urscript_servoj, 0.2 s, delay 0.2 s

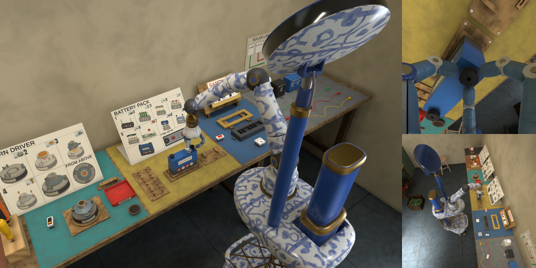R joints 10 36 42 104 -29 51 -141, 492 168 122, 1 1 -100, -100 -9 -2, 34, tips 0 -25 133, 21 13 132, -22 12 132. Torso joints 531. Base. Camera -491 800 1138, 64 -45 -62, -57 -82 0
servoj([0.1831, 0.6229, 0.7278, 1.8069, -0.5138, 0.8890, -2.4548])
rq_move(195)
set_thumb([0.000, -0.025, 0.133])
set_index([0.021, 0.013, 0.132])
set_middle([-0.022, 0.012, 0.132])
set_torso([0.531])
set_base([0.000, 0.000, 0.0000])

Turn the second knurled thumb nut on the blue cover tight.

servoj([0.1715, 0.6176, 0.7126, 1.8066, -0.5032, 0.8855, -2.4003])
rq_move(215)
set_thumb([0.000, -0.018, 0.133])
set_index([0.016, 0.009, 0.132])
set_middle([-0.016, 0.010, 0.132])
